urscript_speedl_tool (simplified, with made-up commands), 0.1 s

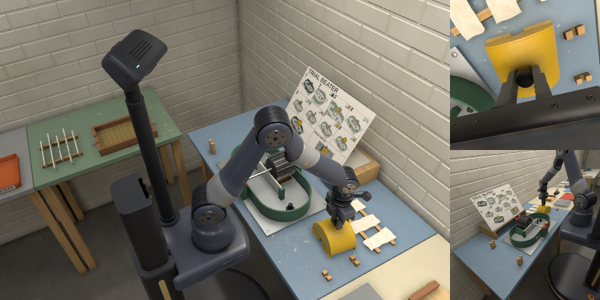R 319 1109 802, 0 100 -1, 32 -1 -95, 25. Base. Camera 1212, -5 67 74, 100 7 0

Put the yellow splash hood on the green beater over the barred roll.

speedl(in_tool([0.001, 0.002, -0.089, 0.00, 0.00, 0.00]), a=5)
rq_move(254)
set_base([0.000, 0.000, 0.00])
